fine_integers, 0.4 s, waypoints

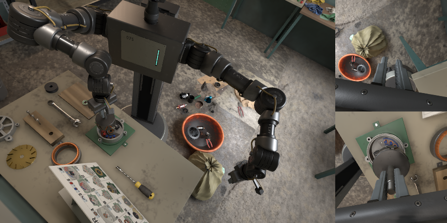R 430 -60 200, 0 0 -100, 88 -47 0, 15. L 479 620 74, 1 -1 -100, 51 -86 1, 17. Base. Camera 858 215 973, -58 -1 -81, -27 95 18
42974,-6020,19967,-26893,-16220,56,1474,47901,62013,7387,30216,8322,49,1656,0,0,0

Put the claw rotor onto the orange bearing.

42069,-4207,18142,-27173,-15748,61,0,47838,61960,7471,30213,8319,66,1655,4,0,-1
